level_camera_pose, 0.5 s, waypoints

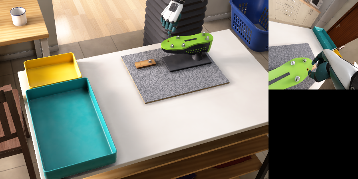R 216 1045 1422, 0 100 1, -54 1 -84, 12, tips 15 28 124, 15 66 126, 6 43 74, -10 41 66, -22 39 59. Base. Camera 2097, 3 71 70, 100 -4 0
R554761605500600501446501416012t500500500i500500500m500500500r500500500l500500500 B500500500

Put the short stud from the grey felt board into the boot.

R532770602500600500479500402012t499500500l500500499
